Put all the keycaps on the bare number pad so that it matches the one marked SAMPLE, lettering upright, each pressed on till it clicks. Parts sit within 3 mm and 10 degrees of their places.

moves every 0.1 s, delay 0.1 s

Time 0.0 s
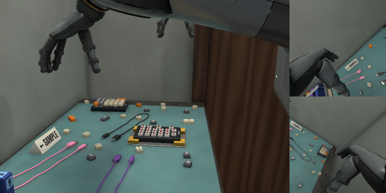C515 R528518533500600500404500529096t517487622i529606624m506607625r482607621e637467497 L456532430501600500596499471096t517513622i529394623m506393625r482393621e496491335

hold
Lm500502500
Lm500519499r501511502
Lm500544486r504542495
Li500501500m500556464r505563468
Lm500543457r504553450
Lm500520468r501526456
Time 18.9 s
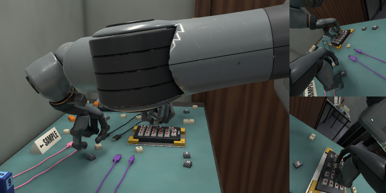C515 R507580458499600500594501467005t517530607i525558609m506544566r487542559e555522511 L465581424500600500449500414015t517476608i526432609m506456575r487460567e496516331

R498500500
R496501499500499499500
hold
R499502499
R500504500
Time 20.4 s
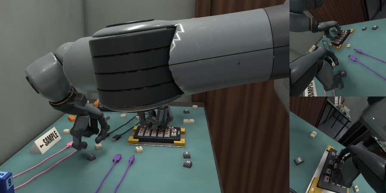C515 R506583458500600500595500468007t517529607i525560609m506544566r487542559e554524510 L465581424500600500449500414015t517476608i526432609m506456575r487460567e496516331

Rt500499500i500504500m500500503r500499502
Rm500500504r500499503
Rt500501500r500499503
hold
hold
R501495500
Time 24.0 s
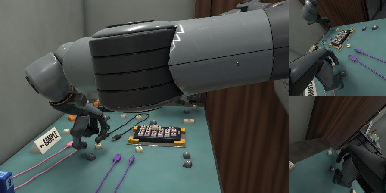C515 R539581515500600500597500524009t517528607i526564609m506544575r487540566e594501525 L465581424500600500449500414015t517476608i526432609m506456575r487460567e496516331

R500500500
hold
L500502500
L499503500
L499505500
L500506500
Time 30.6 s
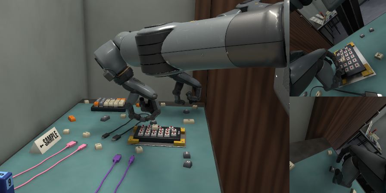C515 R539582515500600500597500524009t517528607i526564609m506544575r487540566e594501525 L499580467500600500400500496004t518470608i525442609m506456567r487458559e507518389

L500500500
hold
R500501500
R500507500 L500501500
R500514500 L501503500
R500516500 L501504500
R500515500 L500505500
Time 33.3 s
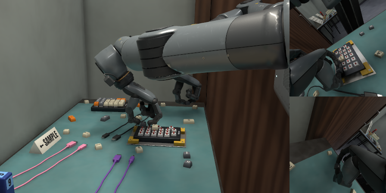C515 R539580515500600500597500524004t517531607i525559609m506544566r487541559e594500525 L500583467500600500400500496010t517473608i525436609m506456567r487458559e508520390

Li500501500
hold
L500500500
R500499500 L500496500
L499491500
L495491501i500498500m500500503r500501502
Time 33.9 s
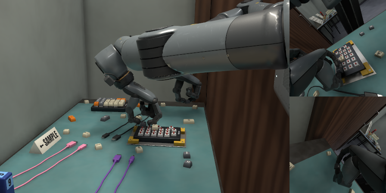C515 R539580515500600500597500524004t517531607i525559609m506544566r487541559e595500525 L500583467500600500400500496009t517473608i525438609m506456567r487458559e508519390

R500500500 L492495502t500499500m500500505r500501505
L492500503m500500506r500501505
L493502502m500500505r500501505e508495512
L496504501e506495509
L498505500m500500502r500500502e503497505
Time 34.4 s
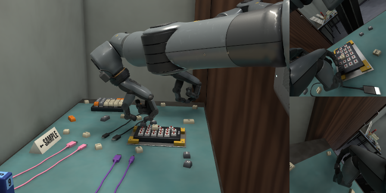C515 R538580515500600500597500524004t517531607i525559609m506544566r487541559e594500525 L496581468500600500400500496009t517472608i526436609m506456573r487460565e510517394

hold
hold
L499497500
R499499499 L500491499
R497492495500501500500 L503485495500501500500
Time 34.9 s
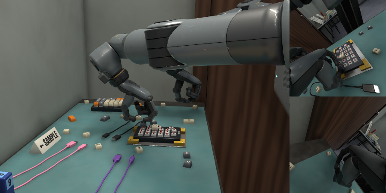C515 R539580515500600500597500524004t517531607i525559609m506544566r487541559e595500525 L496581468500600500400500496009t517472608i526436609m506456575r487460566e511516395

R493485488500503500500 L507484488500503500500
R485489475500507500500 L513489476500505499500
R477496464500510499500 L519497466500506499500
R471500455500513499500e462513495 L524501457500508499500
R468500450500514500500 L528501452500509499500
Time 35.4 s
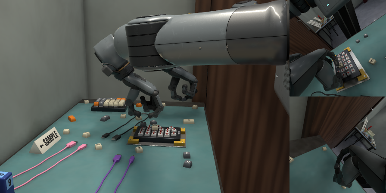C515 R532575505500600500599500515004t517531607i525559609m506544566r487541559e587503525 L501575459500600500400500502009t517472608i526435609m506456575r487460566e501515380

R467499448500515500500 L530500449500509499500
R467500448499515500500e456510484 L531500449500510499500
R467500448499515500500e457503481 L530500450499510499500
R467500449499515500500e460502479 L529501451499510499500
R470500453499514500500 L526504455499509499500
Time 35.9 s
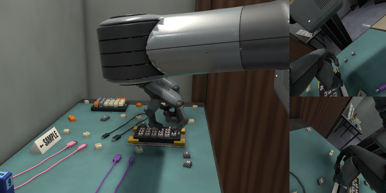C515 R514575478501600500599500488004t517531607i525559609m506544566r487541559e563508518 L516575432500600501402499520009t517472608i526435609m506456575r487460566e494514353

R474501460499512501500 L523507462499507500500
R482506472499509501500 L517511473499505500500
R489511484499505501500 L510513484499504499500
R495511493 L505511493
R498507498500501501500 L501507498
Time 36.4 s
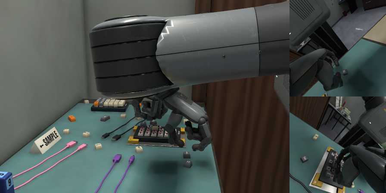C515 R502578460500600500595500470004t517531607i525559609m506544566r487541559e550512509 L526580414500600500405500531009t517472608i526435609m506456575r487460566e494515339

hold
hold
R501500501
hold
hold
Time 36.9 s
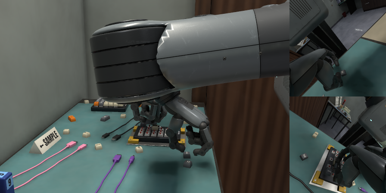C515 R502579459500600500595500469004t517531607i525559609m506544566r487541559e550513508 L526582413500600500405500532009t517472608i526435609m506456575r487460566e494516339

hold
R500501499 L500507500
R500503499500499500500 L500515500
R500504500 L500517500e500504501
R500503500 L500515500e500502501
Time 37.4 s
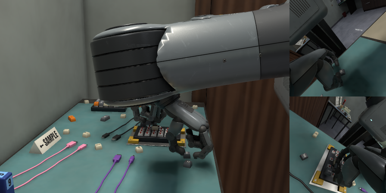C515 R502580459500600500595500469004t517531607i525559609m506544566r487541559e550514508 L526585414500600500405501532009t517472608i526435609m506456575r487460566e495518340

R500502500 L500510500e501505501
L500506500e501505499
L500503500e500501499
hold
hold
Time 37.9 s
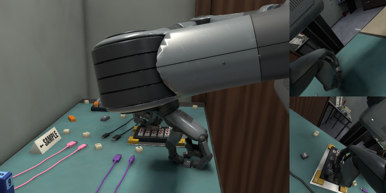C515 R502581459500600500595500470004t517531607i525559609m506544566r487541559e549514508 L526590414500600500405500532009t517472608i526435609m506456575r487460566e495520340

R500500500t501503499i500497499 Lt500498500i500503500
Rt500501500i500499500 Lt500496500i500505500
Rt500499500i500501500 Lt500496500i500506500
Rt500498500i500502500 Li500506500
Rt500498500i500503500 Lt500502500i500501499
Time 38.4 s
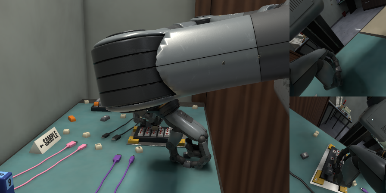C515 R501581459500600500595500470005t517530608i525560609m506544566r487541559e549514508 L526590414500600500405500532004t517469608i525440610m506456575r487460566e495520340

Rt500497500i500503500 Lt501499498i500503497m500500498r500500498
Rt500498500 Lm500500497r500500497
Rt500499500i500502500 Lt501496499i500504499
Lt500496499i500503499m500500497r500500497
Lm500500497r500500497
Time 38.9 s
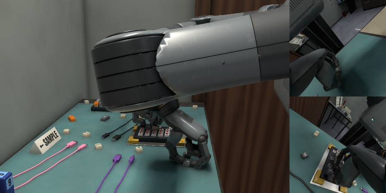C515 R501581459500600500595500470009t517528607i525563609m506544566r487541559e549514508 L526590414500600500405500532004t518470607i525441609m506456572r487460564e495520340

Ri500501500 L500499500m500500497
L500496500m500500497r500500497
L500491500
Ri500499500 L500486500
L500482500m500500498r500499499
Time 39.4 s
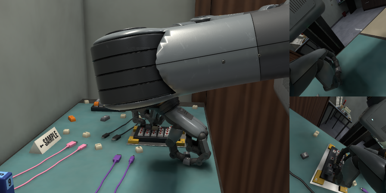C515 R501581459500600500595500470010t517528607i525564609m506544566r487541559e549514508 L526587414500600500405500532004t517469607i525441609m506456567r487460560e495519340

L500481500
L500484500
Ri500501500m500500501r500500501 L500491500
hold
Rm500500502r500500502
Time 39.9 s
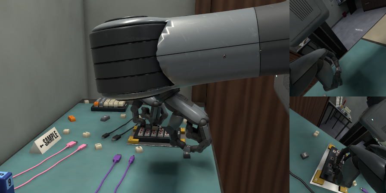C515 R502581459500600500595500470009t517528607i525563609m506544566r487541559e549514508 L526580414500600500405500532004t517469607i525441609m506456566r487459559e494515339

L500500500
L500498500500499500500
R500498500 L499492501500496500500
R499496500 L498486503500492500500
R496496499m500500502r500499502 L496489507501485500500
R492498499t500501500m500500505r500499504 L494496510501478500500e502496490
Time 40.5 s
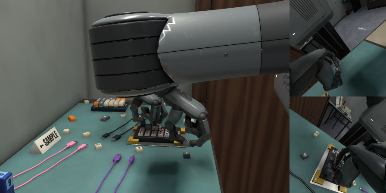C515 R501580459500600500595500470010t517528607i525564609m506544568r487541561e549514508 L525576415500600500403500523004t517469607i525441609m506456566r487459559e494514338

R491500498m500500505r500499504 L492500512500472500500e502495488
R492502499m500500505r500500504 L490500514500468500500
R496504500 L490500515500467500500
R498504500500500500500 L491499515501466500500
R500504500 L492500515501466500500
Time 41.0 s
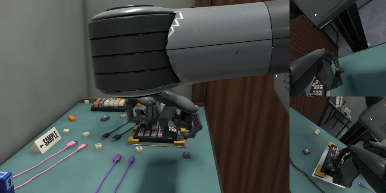C515 R497581459500600500595500470009t517529607i525564609m506544574r487541566e547514506 L521576422500600499405500469004t517469607i525441609m506456566r487459559e495512332

L491500514501466500500e504492485
R500496500 L490500514501467501500
R500490500500501500500i500501501 L490500515501467501500
R499486503500503500500 L491500515501466500500
R497485507500507500500 L491500515501466500500
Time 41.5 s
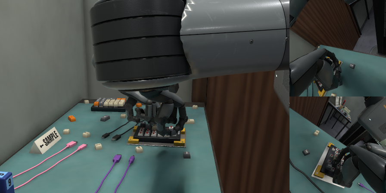C515 R497579459500600500595500469009t517529607i526564609m506544575r487541566e547514506 L516576430500600499442500419004t517469607i525441609m506456566r487459559e497509325

R494490513500515500500 L491500515501466501500
R491496520500522500500e512494511 L491500515501467501500
R489500526500527499500e514496512 L491500516501467501500
R487500528500530500500e516497513 L491500516501466501500
R487501529500532500500e517497513 L491500515501466501500
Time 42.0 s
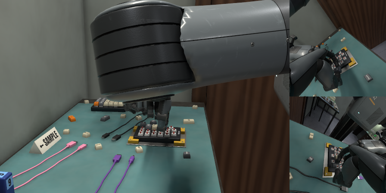C515 R493575468500600500578500437009t517529607i526564609m506544575r487541566e551511510 L510576438500600500500500400004t517469607i525441609m506456566r487459559e497512325

R487500530500532500500 L491500515501466501500
R487500530500532500500 L491500515501466501500
R487500529500532500500 L491500516500466501500e497518529
R487500529500532500500 L490499516500466501500e497514534
R487499529500532500500 L490499516500466501500e498513537
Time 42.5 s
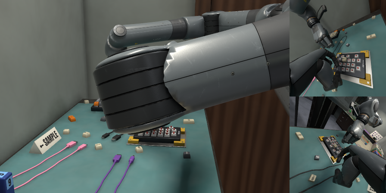C515 R486575484501600500528500404009t517529607i526564609m506544575r487541566e560510516 L506576446501600500558500419004t517469607i525441609m506456566r487459559e496524335

R487500529500532500500 L491500515500466501500e500512540
R487500529500532501500 L491499515500466501500e503511542
R489503527500529501500 L490499515500466501500e505509542
R491507522500524500500 L491500515500466501500
R493511515500517500500 L492501513499469501500
